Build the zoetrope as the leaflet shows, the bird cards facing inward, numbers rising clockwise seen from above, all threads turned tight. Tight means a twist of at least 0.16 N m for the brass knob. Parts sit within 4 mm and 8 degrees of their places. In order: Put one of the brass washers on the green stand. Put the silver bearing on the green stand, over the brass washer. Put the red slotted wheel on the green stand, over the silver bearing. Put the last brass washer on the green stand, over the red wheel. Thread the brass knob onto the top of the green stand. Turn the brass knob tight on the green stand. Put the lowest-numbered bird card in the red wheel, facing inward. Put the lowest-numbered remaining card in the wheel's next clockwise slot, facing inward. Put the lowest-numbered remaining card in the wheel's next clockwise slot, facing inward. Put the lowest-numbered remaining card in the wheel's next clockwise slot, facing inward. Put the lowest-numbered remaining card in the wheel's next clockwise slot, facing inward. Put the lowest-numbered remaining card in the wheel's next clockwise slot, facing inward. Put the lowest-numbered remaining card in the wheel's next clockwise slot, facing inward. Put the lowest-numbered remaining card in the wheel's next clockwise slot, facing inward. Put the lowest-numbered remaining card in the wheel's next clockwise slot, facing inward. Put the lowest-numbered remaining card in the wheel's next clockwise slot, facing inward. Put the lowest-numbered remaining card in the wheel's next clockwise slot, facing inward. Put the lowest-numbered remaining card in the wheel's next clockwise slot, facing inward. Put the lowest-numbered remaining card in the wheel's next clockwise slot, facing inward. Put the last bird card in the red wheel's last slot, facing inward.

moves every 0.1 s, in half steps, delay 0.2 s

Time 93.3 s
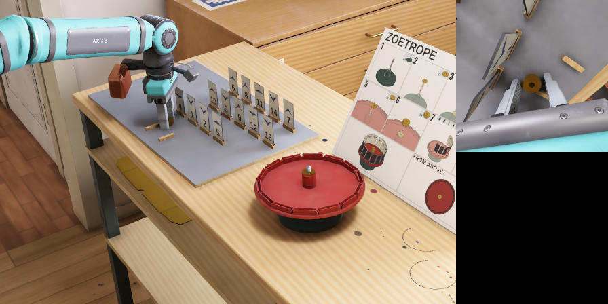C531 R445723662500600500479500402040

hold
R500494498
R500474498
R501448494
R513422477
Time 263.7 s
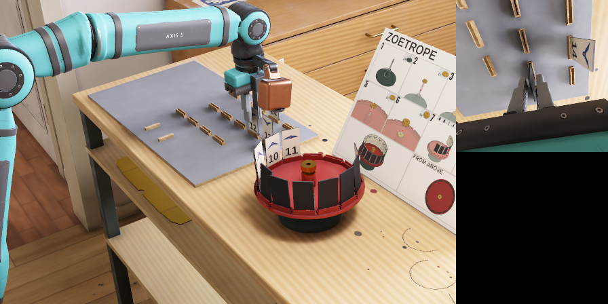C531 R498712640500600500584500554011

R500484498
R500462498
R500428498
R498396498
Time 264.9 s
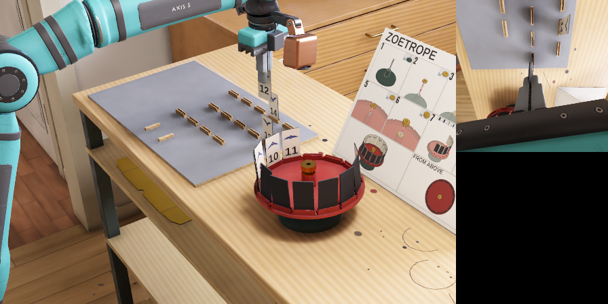C531 R507681624495600505568500573001

R567476370505440513500
R563478379505450511500
R553484398502464510500
R540490423499478506500
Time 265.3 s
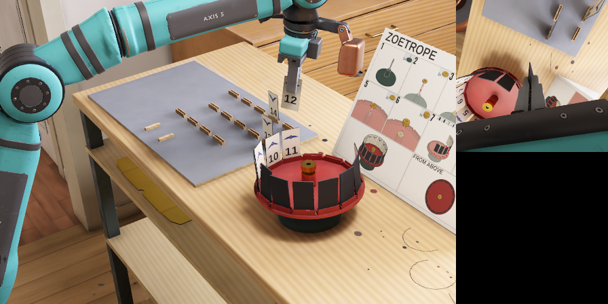C531 R521677601484599506533500594001

R524494452498490502500
R511496477
hold
hold
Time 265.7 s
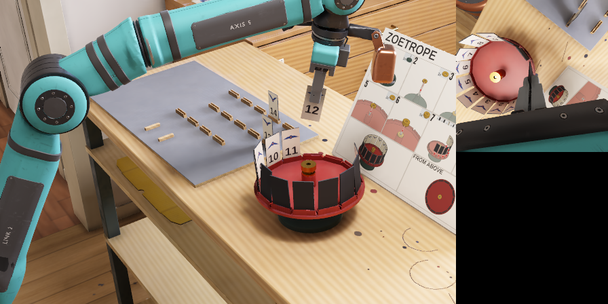C531 R529675585479598504517499599001

hold
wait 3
R495498503
hold
hold
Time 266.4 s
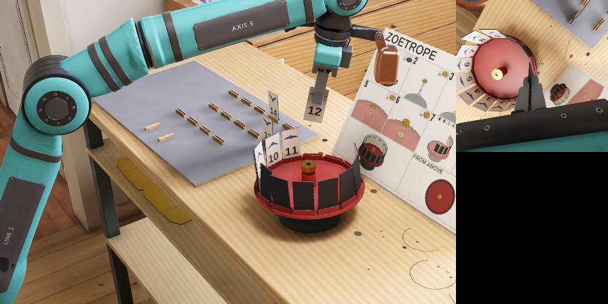C531 R530675584479598504516500599001

hold
hold
R496516501
R496538501
R496562501
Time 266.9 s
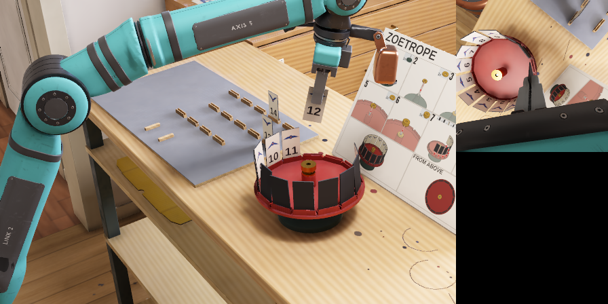C531 R530675585479598504516500599001

R496574501
R498570498
R498556498
R498538500
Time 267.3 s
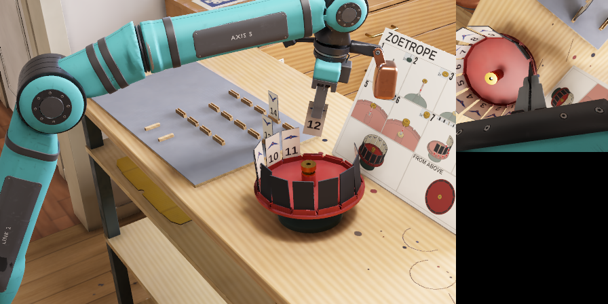C531 R529685585479598504516500599001

R498526500
R498518500
R498512500
R498506500500502498500
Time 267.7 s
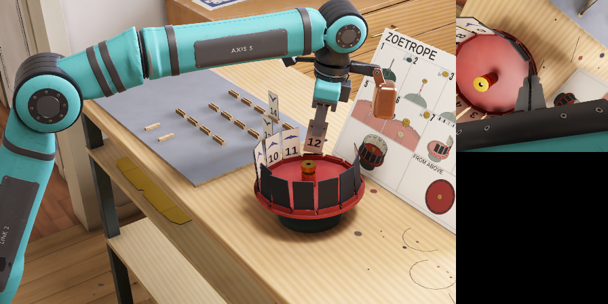C531 R529694585479598504516500599001

R500502500500504498500
R498500500497504488500
R494500501495504479500
R486500503495504470500
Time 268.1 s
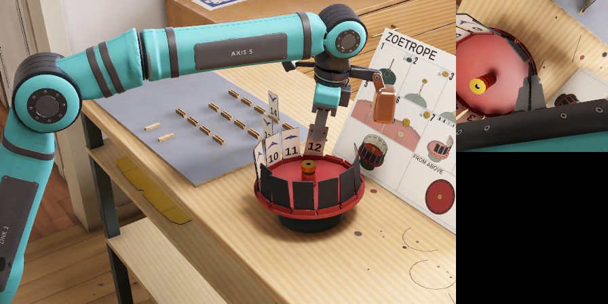C531 R530696585480598504517500598001

R484502504495502468500
R484502504497494476500
R480500504497484488500
R470498505499470496500
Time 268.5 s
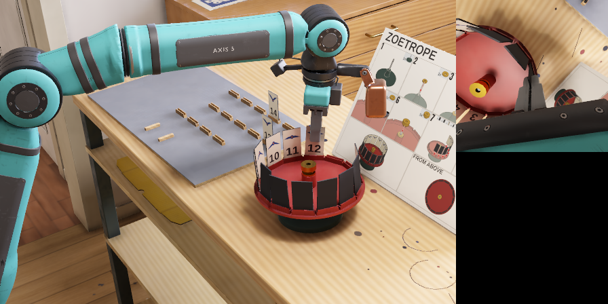C531 R529697585492600502520500598001

R460498503500456500500
R451496501500446500500
R452496497500446500500
R460498497500456500500
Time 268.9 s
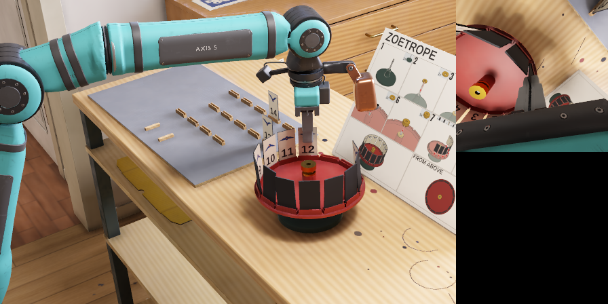C531 R524697585500600500504500600001

R472498496500470500500
R485498497
hold
hold
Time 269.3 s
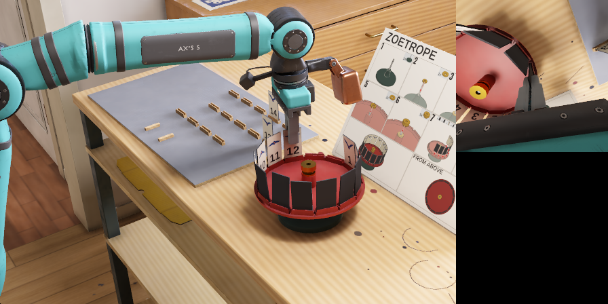C531 R517697585500600500475500597001

R498498500500500500500
hold
R496498501500498500515
hold
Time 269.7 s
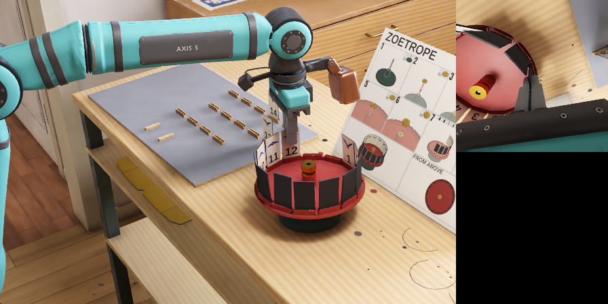C531 R516697584500600500473500596001

R498496500500500500500
R498496500
R498494500
R498474500
R498446502
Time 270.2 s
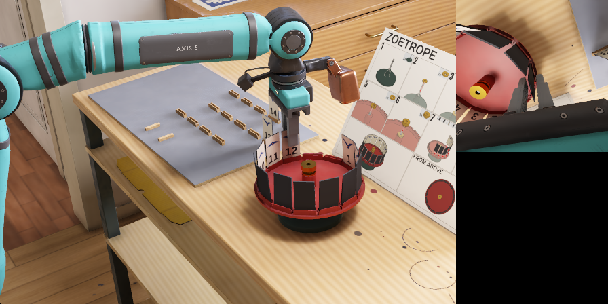C531 R516697585500600500472500596016

R494416512500508500500
R490404527500520500500
R484438563500548500500
R477486596500576500500
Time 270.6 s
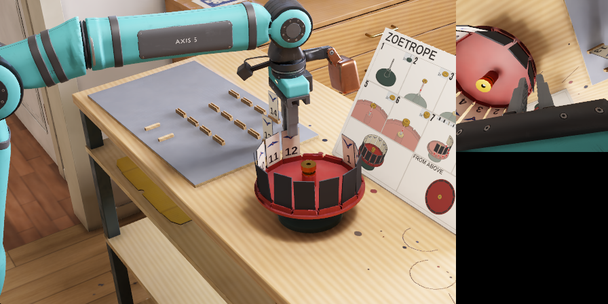C531 R516689585500600500474500596016

R472526613500594500500
R472540611500602500500
R473544607500602500500
R475546606500602500500
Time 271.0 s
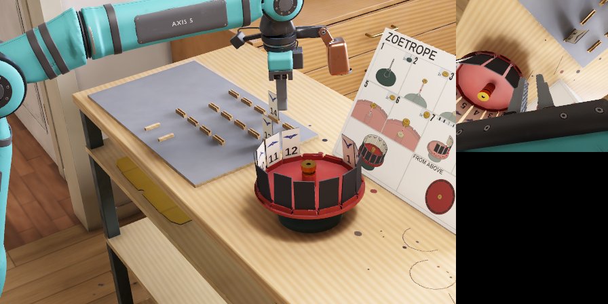C531 R513684599500600500513500599016

R474550604502592500500
R476554594502580500500
R483552568502552500500
R488546540500528500500
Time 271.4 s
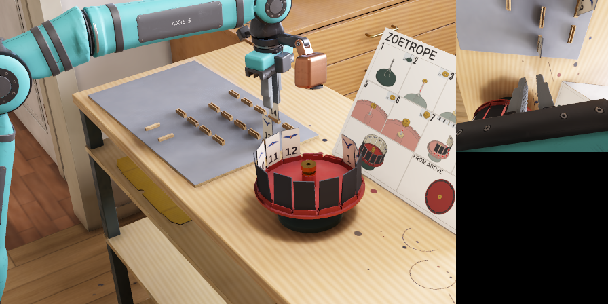C531 R509691616500600500564500577016

R494528518
hold
hold
hold
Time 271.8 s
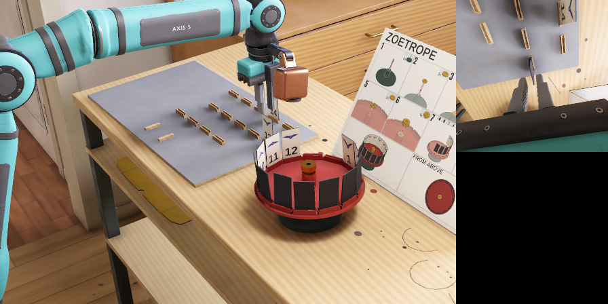C531 R506701628500600500585500553016

hold
hold
R500496498
R501496496
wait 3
